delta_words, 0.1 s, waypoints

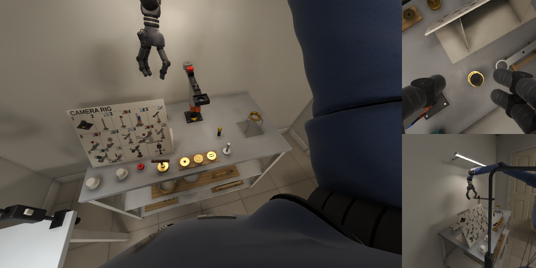R -225 327 633, -13 94 -31, -93 0 38, 60, tips 0 -42 176, 15 40 178, -15 41 178. Base. Camera 659, 0 78 62, 100 0 0

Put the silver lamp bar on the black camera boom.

R left 61 down 23 near 29 tipaway 4 ccw 24 tipright 1 close 1t500500500i500501500m500501500 B500500500
